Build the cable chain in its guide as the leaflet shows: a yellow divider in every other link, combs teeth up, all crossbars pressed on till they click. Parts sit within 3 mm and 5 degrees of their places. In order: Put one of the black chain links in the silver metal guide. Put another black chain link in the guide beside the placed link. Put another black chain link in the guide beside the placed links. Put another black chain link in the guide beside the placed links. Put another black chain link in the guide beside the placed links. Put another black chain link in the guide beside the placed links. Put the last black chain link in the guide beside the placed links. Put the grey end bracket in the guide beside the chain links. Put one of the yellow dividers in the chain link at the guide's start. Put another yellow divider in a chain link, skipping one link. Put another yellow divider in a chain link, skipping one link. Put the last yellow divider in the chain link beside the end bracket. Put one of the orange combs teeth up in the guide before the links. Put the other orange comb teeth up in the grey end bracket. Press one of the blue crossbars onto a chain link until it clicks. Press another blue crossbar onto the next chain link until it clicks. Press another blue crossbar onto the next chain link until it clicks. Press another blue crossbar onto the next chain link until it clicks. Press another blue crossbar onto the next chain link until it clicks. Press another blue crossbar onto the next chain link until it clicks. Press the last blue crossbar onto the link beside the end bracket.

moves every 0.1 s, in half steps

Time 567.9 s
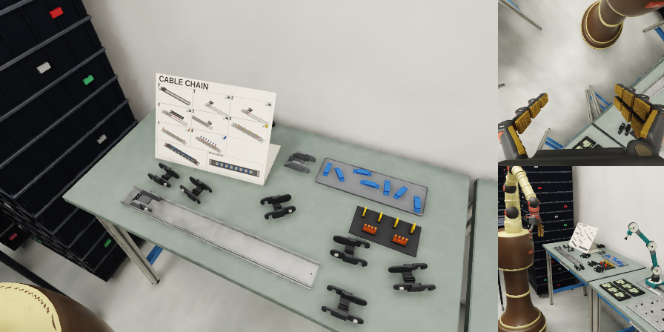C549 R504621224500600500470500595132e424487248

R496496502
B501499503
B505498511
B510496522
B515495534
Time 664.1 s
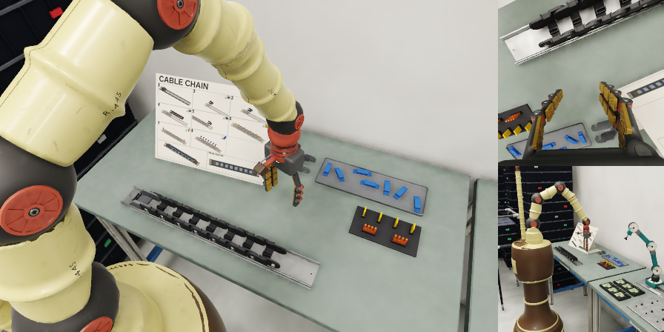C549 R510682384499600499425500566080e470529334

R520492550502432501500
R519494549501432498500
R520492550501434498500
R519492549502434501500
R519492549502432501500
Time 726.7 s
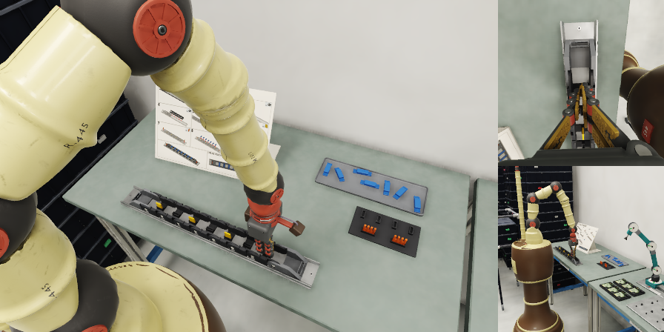C549 R496696347499600500456499410003e469529321

hold
hold
R500498497500500500510
R500498497500500500503
hold
hold
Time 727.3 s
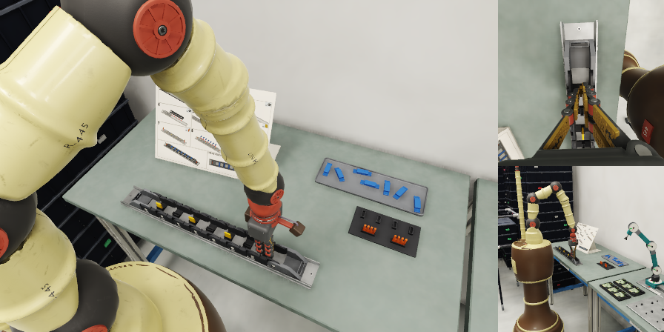C549 R496696347499600500456500410009e470529321

hold
hold
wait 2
R500472500
R507448500500500500514
R540442507
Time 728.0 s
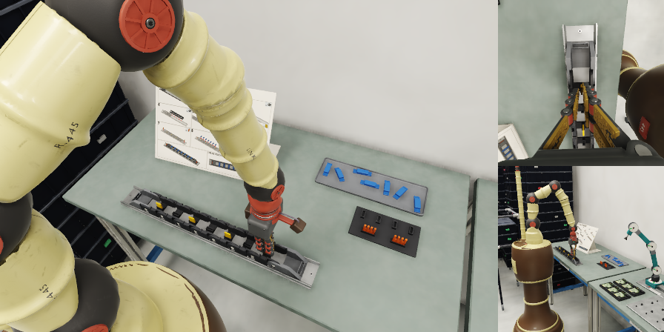C549 R497691347499600500456500410008e467525318

R574456510
R606466518
R618474522499498502500
R622478523498498499500
R619482521
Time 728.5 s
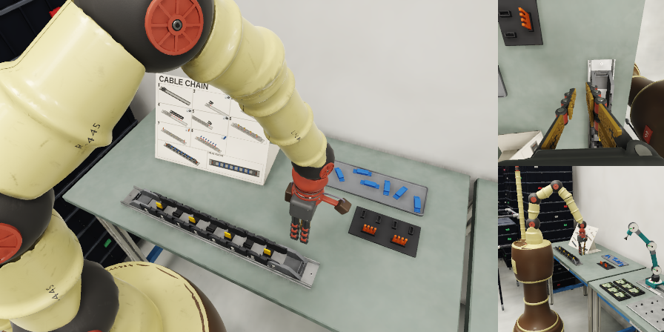C549 R523683352498600500457499410022e476526317

R617482520
R617484520
R621488522501498498500
R618494522
R607502520
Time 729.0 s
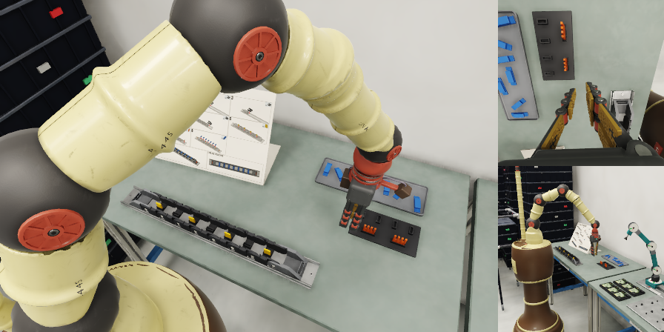C549 R554680359497600500457499409022e492536320

R588510515
R559522511
R532528507501500496500
R509526502
R498514499
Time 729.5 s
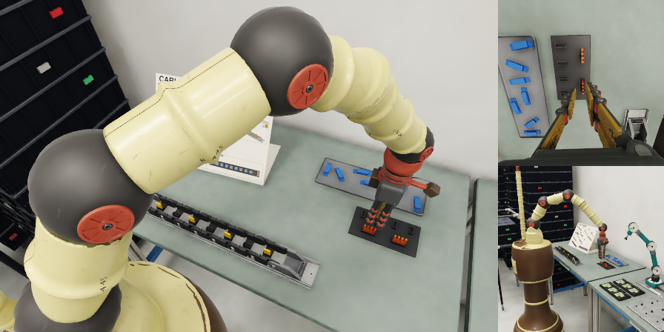C549 R569686362498600500458499409022e502545323

R496506499
hold
hold
hold
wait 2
R496494499
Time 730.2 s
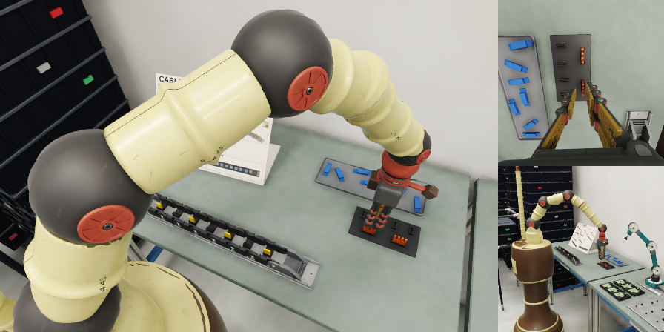C549 R569688362499600500457500409022e502546323

R494494498
hold
hold
hold
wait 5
R491514498500502500500
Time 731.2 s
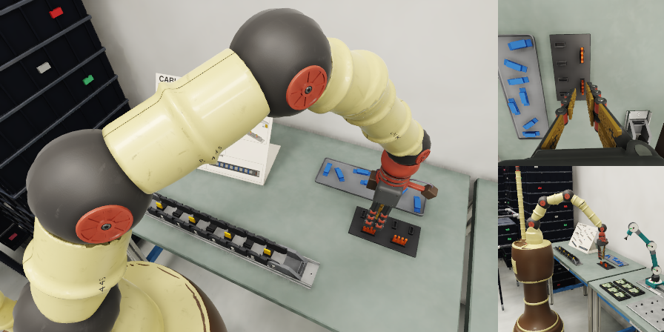C549 R569687362499600500457500409022e502546323

R488532496500504500500
R488540496
R496528499
R497516500
R498510499
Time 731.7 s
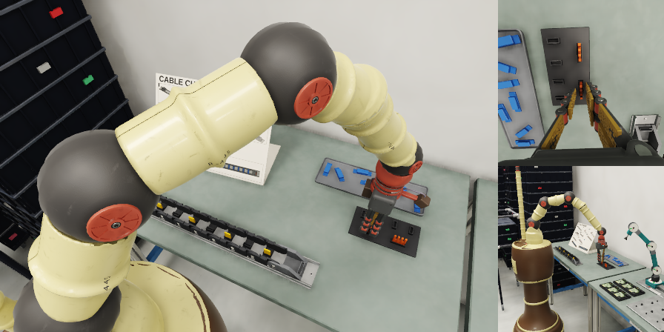C549 R567696361499600500456500410022e504550325

hold
hold
hold
R496496499500500500478
hold
hold
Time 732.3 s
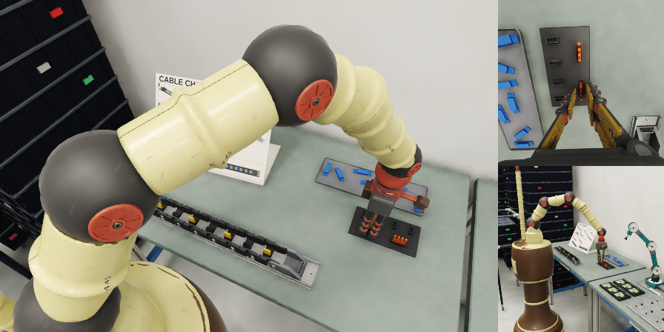C549 R567696361499600500456500410022e504551325

hold
hold
hold
hold
hold
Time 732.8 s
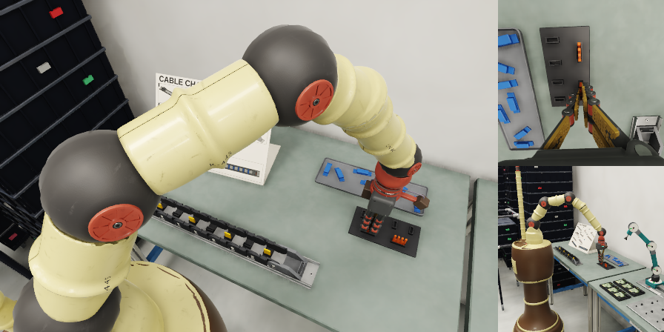C549 R567696361499600500456500410005e504551325

hold
hold
hold
hold
R496468499
R490442500
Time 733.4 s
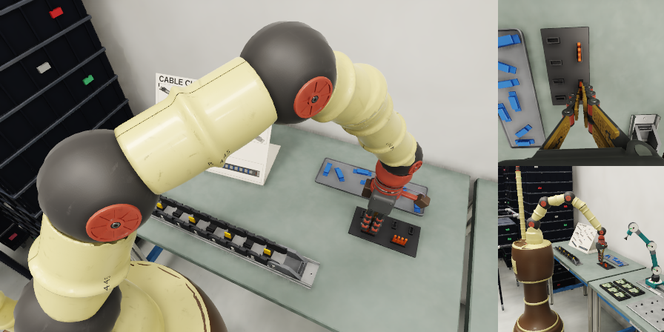C549 R567693361499600500456500410004e504550325

R460430507500502500500
R421440516500506500500
R389456525500512500500
R371472529499518502500
R366486530499526502500
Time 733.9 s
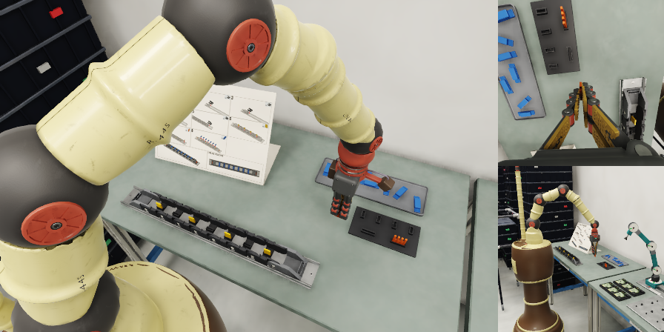C549 R543682367500600500447500415004e488535324

R366492530499532502500
R366496530500538503500
R364498529500540503500
R364498529500542503500
R363498531500542503500
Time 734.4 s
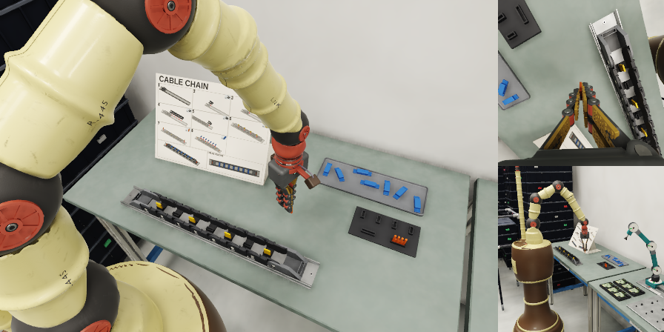C549 R508681374500600500421500439004e469527327

R363498531500542503500
R364498529500542503500
R367498529502542501500
R367498531503542502500
R366498530502542504500
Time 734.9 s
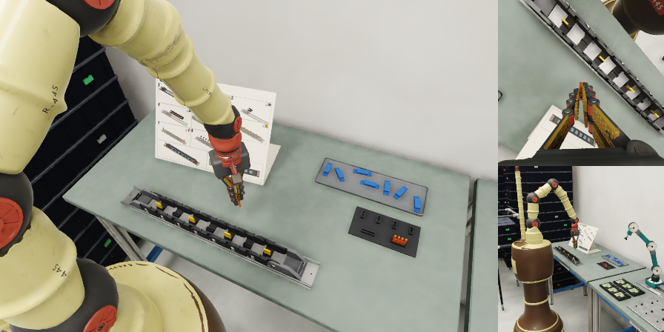C549 R473681382501600500404501472004e451523330

R366498530500542503500
R367498529500542503500
R367498529502542504500
R367498529502542504500
R366498530502542504500
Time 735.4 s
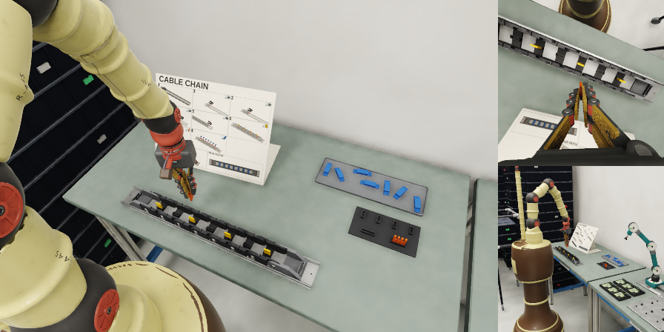C549 R438681389501600500400501509004e434522334

R366498530501542506500
R367500531499542504500
R369504530500536503500
R369508530500530503500
R381516526502522504500
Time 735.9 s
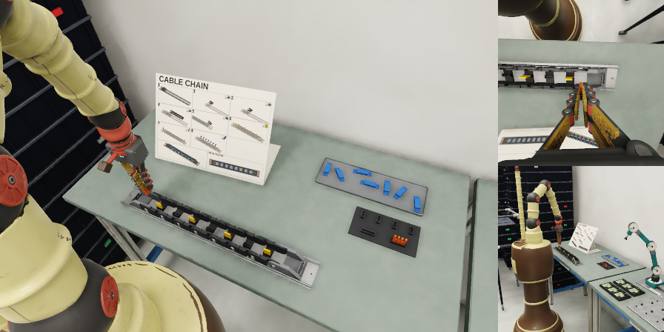C549 R403683396501600500408501540004e417525339

R399524522502514504500
R432532514502508504500
R462536507
R486530502500502503500
R497518500
